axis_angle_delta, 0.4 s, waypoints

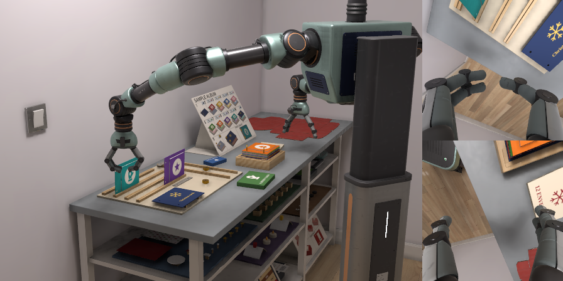R 627 -167 116, 0 -3 -100, 92 40 -2, 126, tips 0 -82 142, 12 80 144, -12 79 144. L 316 729 144, 1 1 -100, -37 -93 -2, 21, tips 0 20 129, 12 -18 130, -12 -18 130. Base. Camera -1437 1152 741, 89 -38 -26, -39 -92 0

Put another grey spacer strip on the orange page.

right position: -0.1 0.2 0.1; rotation: -0.55 -0.83 0.10 0.2; thumb: 0.0 0.1 0.1; index: 0.0 0.0 0.0; middle: 0.0 0.0 0.0
left position: -0.2 0.1 0.0; rotation: -0.48 -0.85 0.22 0.2; gripper: 2.0; thumb: 0.0 0.0 0.0; index: 0.0 0.0 0.0; middle: 0.0 0.0 0.0
base: 1.3 -1.9 -6.9
